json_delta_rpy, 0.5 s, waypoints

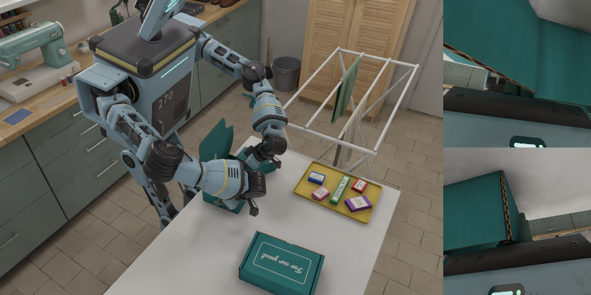R 408 -218 28, -67 -1 -74, 1 -100 0, 9. L 397 -9 20, -63 -1 -78, 1 -100 0, 2. Base. Camera 841 -916 998, -38 65 -66, 88 48 -4

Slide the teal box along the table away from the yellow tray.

{"right": {"position": {"x": -1.1, "y": -2.8, "z": -7.5}, "rotation": {"roll": 0.0, "pitch": 0.0, "yaw": 0.1}, "grip": 0.00}, "left": {"position": {"x": -0.3, "y": -3.7, "z": 1.5}, "rotation": {"roll": -0.1, "pitch": -0.3, "yaw": 0.2}, "grip": 0.22}}
